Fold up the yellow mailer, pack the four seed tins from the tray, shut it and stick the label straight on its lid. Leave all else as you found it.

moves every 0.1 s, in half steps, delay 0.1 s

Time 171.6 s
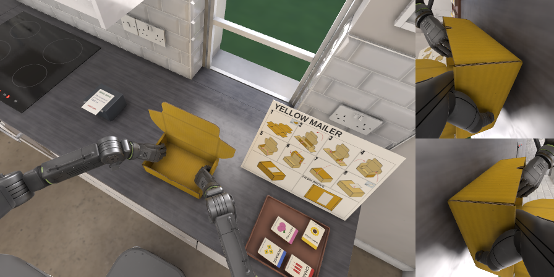C561 R511704321538573557414505551005t510530604i517547604m504548604r490548602l477548592e533668215 L461704347521572566407494537005t510469603i517452604m504452605r490451602l477451591e364671295

R553500476500502500500 L559500476500502500500
R575502463 L583500464
R583504455 L588500457500504500500
R584504453500502500500t502520491i500492497r501497499 L589502453t503482492m499506497
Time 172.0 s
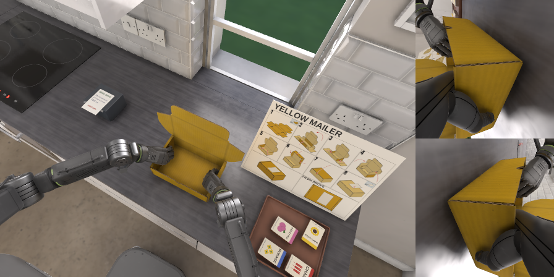C561 R521704317538573557414505551005t510530604i517547604m504548604r490548602l477548592e539663209 L472704343522572565408494538005t510470603i517452604m504452605r490451602l477451591e374674295

R582504451500504500500 L589504453
R582504451 L588506451500502500500m500506497r500502499
R582506451500504500500r500497499 L586506452500504500500
R582508451t501520492 L586506452
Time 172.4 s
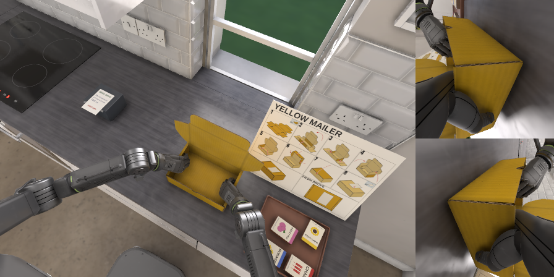C561 R535705309539573556415505553005t510530603i517547604m504548604r490548602l477548592e544656201 L486705335523572565409493540005t511469603i517452604m504452605r490451602l477451591e386676293

R578508453 L583508455
R555510467500502500500 L560510467500502500500
R527512482 L533510480
R506512493 L510510492
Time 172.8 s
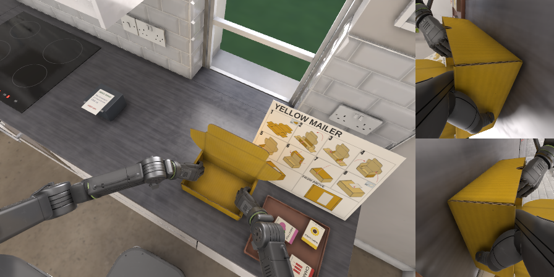C561 R546707303540573556416505554005t510530604i517547604m504548604r490548602l477548592e547651197 L497707330524572565409493541005t511469603i517452604m504452605r490451601l477451591e396677290

R497508497 L500508496
R495506498
hold
L500502496
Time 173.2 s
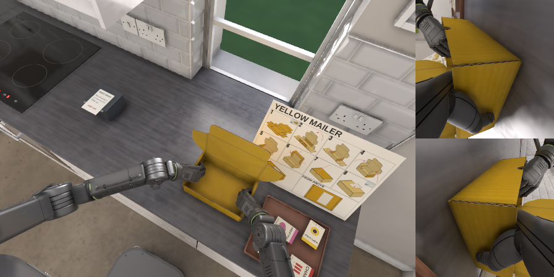C561 R546708303540573555416505554005t509530604i517547604m504548604r490548602l477548592e547651197 L498708330524573565409493541005t511470603i517452604m504452605r490451601l477451591e396677290

hold
Lr500501500
hold
Rr500496498 E491503
E467510
E435521
Rr501497499 E408529
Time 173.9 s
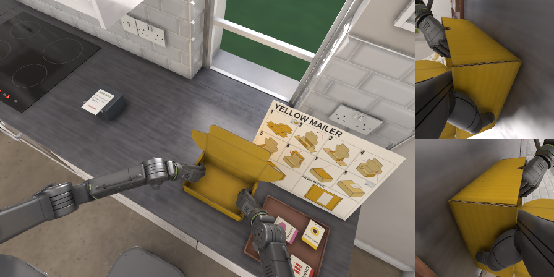C561 R546708303540573555416505554005t509530604i517547604m504548604r489547602l477548592e547651197 L498708330524573564409493541005t511470603i517452604m504452604r490451602l477451591e397677290

E398533
E409529
E439519
hold
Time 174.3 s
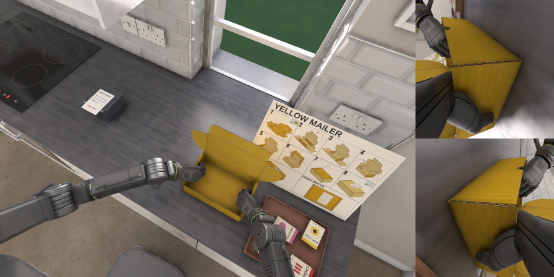C561 R546708303540573555416505554005t509530604i517547604m504548604r490548602l477548592e547651197 L498708330524573564409493541005t511470603i517452604m504452604r490451602l477451591e397677290

hold
Lr500502499
Rt502520492
hold
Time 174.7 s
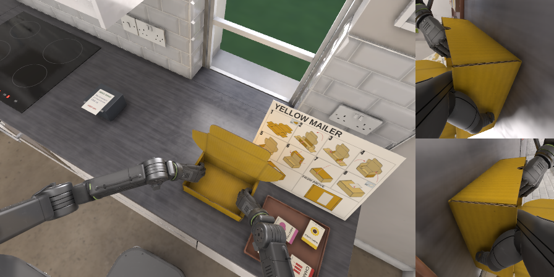C561 R546708303540573555416505554006t509529604i517547604m504548604r490548602l477548592e547651197 L498708330524573564409493541006t511471603i517452604m504452605r490451602l477451591e397677290

Lr500501500
Rt502516494i500494498r500497499 Lt502485495i500505498m500505498
Rt501506498i500498499m500499499r500499500 L500504497t501494498i500502499m500502499
R496506499t500499500i500501500m500501500r500501500 Lt500501500i500499500m500499500r500500499
R497504498t500499500i500501500l500502500 L500502497t500501500r500499500l500498500
R497496498t500499500i500502500m500502500r500502500l500503500 L500494497t500501500i500498500m500498500r500497500l500497500
R497466498t500499500i500503500m500503500r500503500l500504500 L498464499t500501500i500497500m500497500r500497500l500497500
R497428498t500495500i500506501m500506501r500507500l500506500 L497428498t500505500i500494501m500493500r500493500l500494500
R497398498t502488500i500512501m500511501r500508500l499513500 L497398498t501512500i500487501m500488500r500488500l500487501
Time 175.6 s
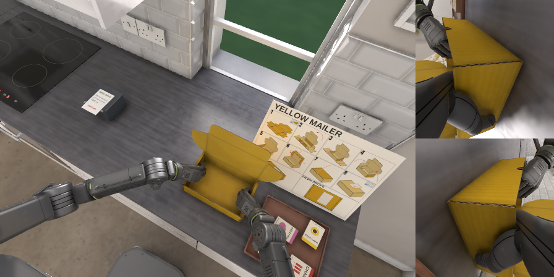C561 R546705303540573555416505554011t509526604i517550604m504551604r490551602l477551592e548649196 L498705330524573564409493541012t511473604i517449604m504449605r490449601l477448591e396676291

R498388496500504500500t503481500i500517501m500514501r500512500l500514500 L491388498498498499500t502520500i500482501m500486500r500484501l499484501e503468540
R504402491498514506500t504475499i500520501m500517501r500515500l500519499 L478396509488492496500t503526499i500480501m500484501r500487501l500483500e492466544
R515426483496526512500t502481500i500520500m500519500r500519500l500515499 L462416522477486491500t501520500i501480501m500482501r500483500l500485498
R523452479494536518500t500485500i500516500m500519500r500518501l501514497 L449444532468482489500t500515500i501482500m500480500r500483500l501486496
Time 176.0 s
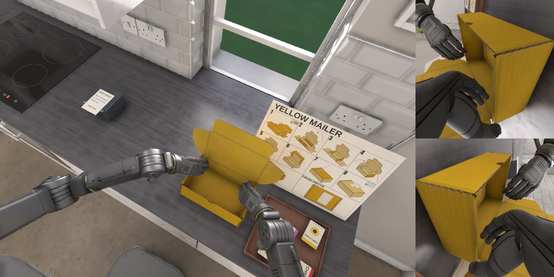C561 R547688302541574553418504557053t513504604i517571606m504568606r490566602l476571592e551642193 L496688330524574563408496539054t513496604i517428605m504431605r490432603l477429592e395671298

R526472475495540521500i500512499m500514499r500516500l501509497 L444466536463480486500t500511499m500482499r500483500l500488496
R527486473495542521500t500496500i500506500r500510499l500508496 L440482538462478484500t500507499i500493498l500491496
R526494472495542521500 L437490538462476484500m500495500r500493499
R527498473493542520500 L436492540462476484500l499496498
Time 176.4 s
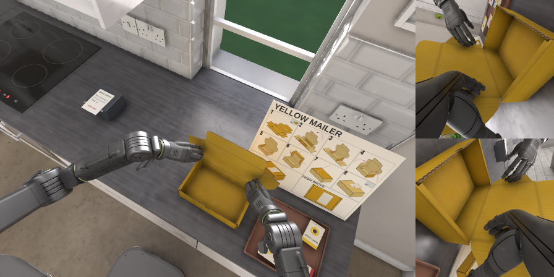C561 R552684297543581541433497575080t512493604i517586605m504585605r490585602l477583589e551639189 L487682336523584548404511527081t513510603i518414605m504411605r490413603l477415587e388671299

R527500473493542520500 L436494540461476486500i500497499
R527500473492542521500 L438492541461476486500r500499500
R527500473493542520500 L438492541461476486500
R527500473493542520500 L436494540460476483500
